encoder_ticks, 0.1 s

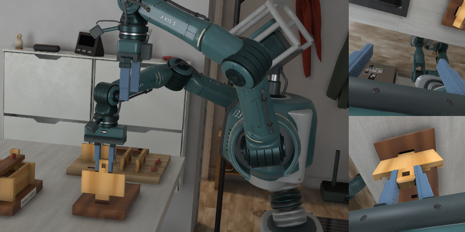R joints 114 -12 -113 58 -55 81 -28, 483 108 1049, 0 0 -100, 100 0 0, 26. L joints -12 138 38 83 137 -109 22, 378 335 1313, 0 0 -100, 0 -100 0, 110. Torso joints 404. Base. Camera 124 1651 1545, 11 -97 -21, -99 -12 7
3344,1911,760,2703,1422,2971,1729,26,1912,3615,2475,2987,3603,806,2304,110,404,0,0,2048

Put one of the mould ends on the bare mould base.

3340,1909,759,2701,1420,2968,1729,0,1912,3615,2475,2987,3603,806,2304,110,404,0,0,2048
